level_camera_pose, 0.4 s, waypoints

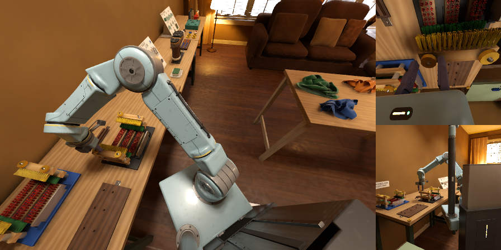R -402 521 241, 0 100 0, 100 0 -6, 41. Camera 1463, 0 81 59, 100 0 0
R400630310500600500600500494041

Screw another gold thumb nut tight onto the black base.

R398631312500600500590500543041
